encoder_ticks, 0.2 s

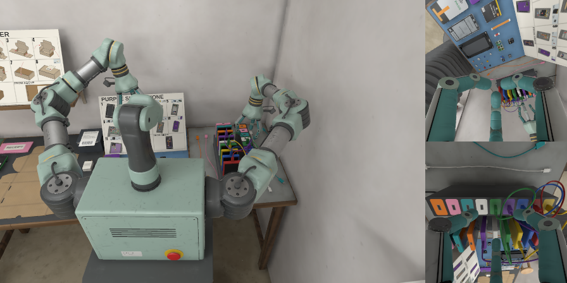R joints 103 39 -114 65 -97 98 14, 591 -330 201, -7 10 -99, -92 38 10, 69, tips 0 -43 147, 36 21 147, -37 21 147. L joints 98 31 -70 81 -126 136 17, 534 148 365, -7 -22 -97, 97 19 -12, 18, tips 0 17 133, 15 -9 132, -15 -9 133. Torso joints 422. Base. Camera -402 -146 1002, 75 -1 -66, 0 -100 2
3218,2497,747,2785,943,3160,2203,69,0,-43,147,36,21,147,-37,21,147,3161,2400,1251,2967,612,3591,2238,18,0,17,133,15,-9,132,-15,-9,133,422,0,0,2048

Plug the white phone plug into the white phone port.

3272,2488,735,2773,944,3220,2170,75,0,-45,147,39,23,147,-40,23,147,3168,2399,1249,2940,607,3591,2246,19,0,17,133,15,-9,132,-15,-9,133,422,0,0,2048
